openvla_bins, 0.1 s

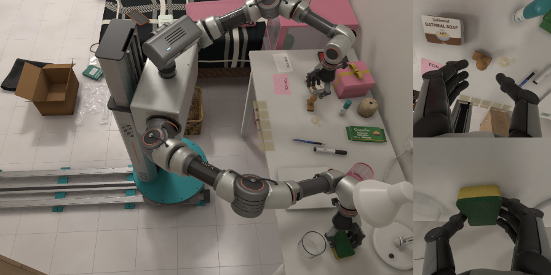R 478 370 1171, 7 85 52, 97 -17 15, 54, tips 0 -36 144, 23 36 147, 0 36 147, -23 35 146. L 475 -207 1415, -2 52 86, 28 82 -49, 51, tips 0 35 145, 23 -34 146, 0 -34 146, -23 -34 146. Base. Camera 1215, 2 -52 -85

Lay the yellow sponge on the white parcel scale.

127 120 128 128 128 128 28 128 125 130 128 129 129 128 129 129 128 128 129 128 128 128 128 128 128 104 128 128 128 128 128 128 128 128 128 128 128 128 128 128 128
